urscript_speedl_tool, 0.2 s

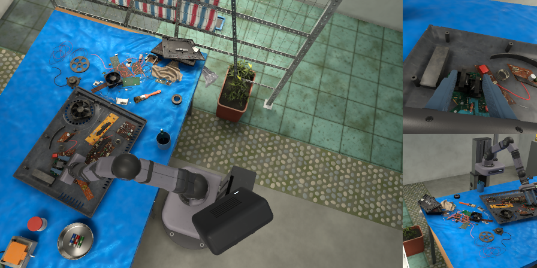R -570 1373 335, -71 64 29, 38 0 93, 51. Camera 2151, 7 94 34, 100 -7 0

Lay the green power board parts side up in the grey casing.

speedl(in_tool([-0.001, 0.000, -0.003, -0.01, -0.03, -0.02]), a=5)
rq_move(124)
